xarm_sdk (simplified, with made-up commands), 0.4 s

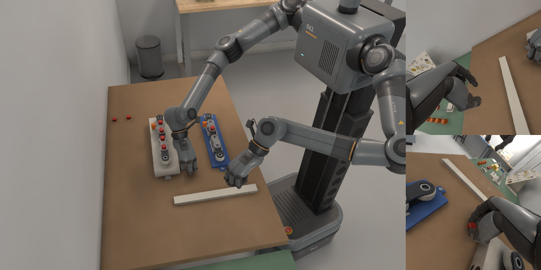R 634 -35 17, 1 -1 -100, 10 99 -1, 11, tips 16 35 122, 25 63 124, 6 62 123, -13 40 64. L 561 200 155, 0 0 -100, -99 -17 0, 13, tips 16 -26 123, 25 -67 125, 6 -44 75, -13 -40 66. Base. Camera 942 764 1012, -30 -66 -69, -90 43 -2
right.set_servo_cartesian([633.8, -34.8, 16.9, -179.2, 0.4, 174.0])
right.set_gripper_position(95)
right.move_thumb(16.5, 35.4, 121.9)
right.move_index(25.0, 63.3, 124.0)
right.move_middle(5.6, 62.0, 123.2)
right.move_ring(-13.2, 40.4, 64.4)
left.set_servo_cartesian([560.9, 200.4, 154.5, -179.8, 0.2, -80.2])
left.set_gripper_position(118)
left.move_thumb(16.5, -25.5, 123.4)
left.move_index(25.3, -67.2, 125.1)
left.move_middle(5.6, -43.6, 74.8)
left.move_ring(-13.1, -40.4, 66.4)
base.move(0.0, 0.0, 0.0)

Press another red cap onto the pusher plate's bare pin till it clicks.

right.set_servo_cartesian([632.8, -36.3, 34.1, -179.2, 0.4, 174.0])
right.set_gripper_position(0)
right.move_thumb(18.9, 50.0, 117.4)
right.move_index(24.0, 53.7, 121.4)
right.move_middle(5.6, 54.9, 120.7)
right.move_ring(-13.2, 40.4, 59.7)
left.set_servo_cartesian([560.8, 200.4, 154.5, -179.8, 0.2, -80.2])
left.set_gripper_position(119)
left.move_thumb(16.4, -26.2, 123.7)
left.move_index(25.2, -66.5, 125.3)
left.move_middle(5.6, -43.5, 74.8)
left.move_ring(-13.3, -40.4, 66.5)
base.move(-0.1, 0.0, 0.0)
